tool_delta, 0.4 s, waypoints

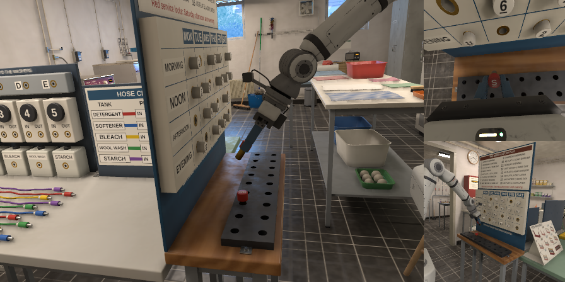R 71 234 732, -55 83 4, 21 9 97, 25. Camera 1249, -2 28 96, 100 7 0

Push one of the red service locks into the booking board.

R533640452494540508475
